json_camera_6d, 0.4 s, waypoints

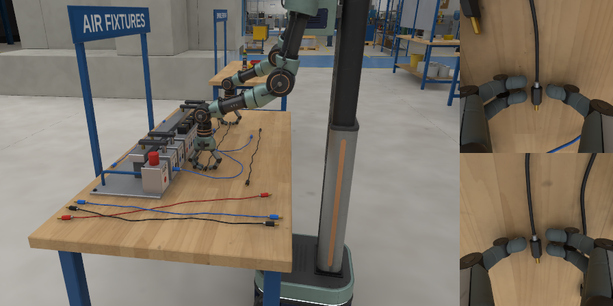R -1 -159 2033, 1 93 37, -99 -3 10, 23, tips 0 -21 129, 12 19 130, -12 20 131. L -98 67 1460, 1 93 37, 98 6 -19, 23, tips 0 21 129, 12 -19 130, -12 -19 130. Base. Camera 584, -1 -93 -37
{"right": {"position": [-0.001, -0.159, 2.033], "rotation": [-0.107, 0.366, -0.924, -0.994, -0.033, 0.102], "gripper": 0.023, "thumb": [0.000, -0.021, 0.129], "index": [0.012, 0.019, 0.130], "middle": [-0.012, 0.020, 0.131]}, "left": {"position": [-0.098, 0.067, 1.460], "rotation": [0.196, -0.360, 0.912, 0.980, 0.063, -0.186], "gripper": 0.023, "thumb": [0.000, 0.021, 0.129], "index": [0.012, -0.019, 0.130], "middle": [-0.012, -0.019, 0.130]}, "base": [0.000, 0.000, 0.000]}

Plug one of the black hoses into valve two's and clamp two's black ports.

{"right": {"position": [0.000, -0.159, 2.033], "rotation": [-0.108, 0.366, -0.924, -0.994, -0.033, 0.103], "gripper": 0.013, "thumb": [0.000, -0.016, 0.129], "index": [0.012, 0.013, 0.130], "middle": [-0.012, 0.013, 0.131]}, "left": {"position": [-0.098, 0.067, 1.460], "rotation": [0.196, -0.360, 0.912, 0.981, 0.063, -0.186], "gripper": 0.013, "thumb": [0.000, 0.016, 0.129], "index": [0.012, -0.013, 0.131], "middle": [-0.012, -0.013, 0.130]}, "base": [0.000, 0.000, 0.000]}
